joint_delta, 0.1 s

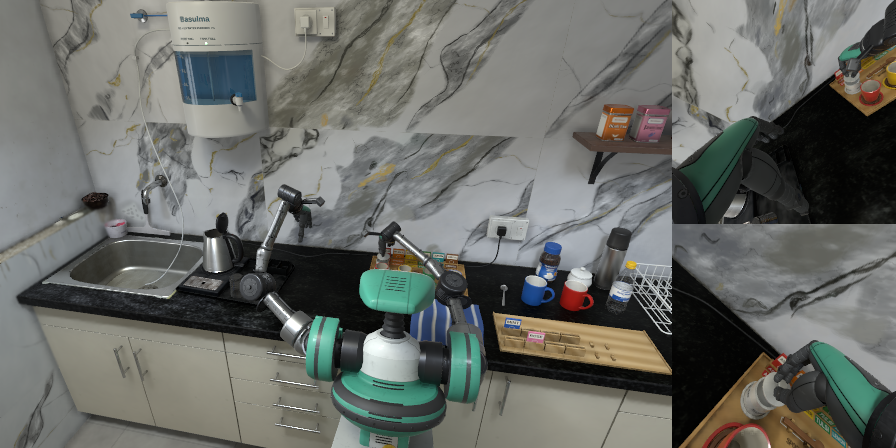R joints 125 -3 -82 46 65 -70 43, 744 87 103, 15 3 -99, 97 16 15, 7, tips 14 36 124, 23 54 125, 5 62 125, -10 43 56, -22 42 51. L joints 145 61 -61 84 85 -115 22, 491 365 308, 0 0 -100, -100 0 0, 96, tips 15 12 123, 21 -106 124, 4 -106 125, -13 -107 122, -28 -104 102. Torso joints 85. Base. Camera -796 -23 1010, 88 18 -45, 20 -98 -1

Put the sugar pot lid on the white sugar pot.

R495520495538487510526493t499508498i500499500m500493497r500500500l501499501 L500500500500500500500500 B500500500
